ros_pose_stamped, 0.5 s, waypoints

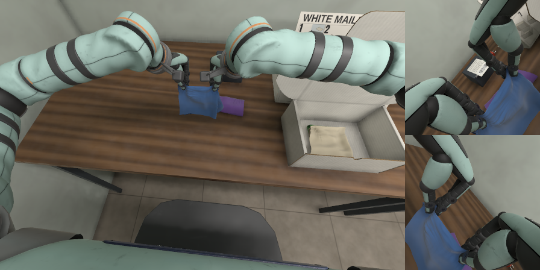R 481 14 206, -3 12 -99, 95 30 1, 0, tips 13 32 105, 18 42 106, 4 44 106. L 479 98 205, -4 -11 -99, -96 29 0, 0, tips 13 -31 105, 18 -41 105, 4 -38 105. Base. Head 6 54. Camera 131 8 566, 47 6 -88, 10 -100 -1
right_pose: {position: {x: 0.4807, y: 0.0140, z: 0.2062}, orientation: {x: -0.591, y: -0.804, z: -0.039, w: 0.049}}
right_gripper: {position: 0.0000}
right_thumb: {thumb_x: 0.0131, thumb_y: 0.0315, thumb_z: 0.1046}
right_index: {index_x: 0.0182, index_y: 0.0424, index_z: 0.1056}
right_middle: {middle_x: 0.0035, middle_y: 0.0442, middle_z: 0.1060}
left_pose: {position: {x: 0.4795, y: 0.0977, z: 0.2049}, orientation: {x: 0.594, y: -0.802, z: 0.032, w: 0.047}}
left_gripper: {position: 0.0000}
left_thumb: {thumb_x: 0.0134, thumb_y: -0.0315, thumb_z: 0.1047}
left_index: {index_x: 0.0185, index_y: -0.0412, index_z: 0.1052}
left_middle: {middle_x: 0.0036, middle_y: -0.0382, middle_z: 0.1046}
base: {forward: 0.0000, left: 0.0000, turn_left: 0.000}
head: {pan: 0.098, tilt: 0.949}

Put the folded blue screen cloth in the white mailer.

right_pose: {position: {x: 0.4895, y: -0.1385, z: 0.2517}, orientation: {x: -0.592, y: -0.804, z: -0.036, w: 0.047}}
right_thumb: {thumb_x: 0.0182, thumb_y: 0.0670, thumb_z: 0.0842}
right_index: {index_x: 0.0146, index_y: 0.0168, index_z: 0.0907}
right_middle: {middle_x: 0.0039, middle_y: 0.0304, middle_z: 0.0983}
left_pose: {position: {x: 0.4874, y: -0.0536, z: 0.2491}, orientation: {x: 0.594, y: -0.803, z: 0.032, w: 0.046}}
left_thumb: {thumb_x: 0.0177, thumb_y: -0.0676, thumb_z: 0.0832}
left_index: {index_x: 0.0132, index_y: -0.0162, index_z: 0.0902}
left_middle: {middle_x: 0.0046, middle_y: -0.0273, middle_z: 0.0972}
base: {forward: 0.0001, left: 0.0000, turn_left: 0.000}
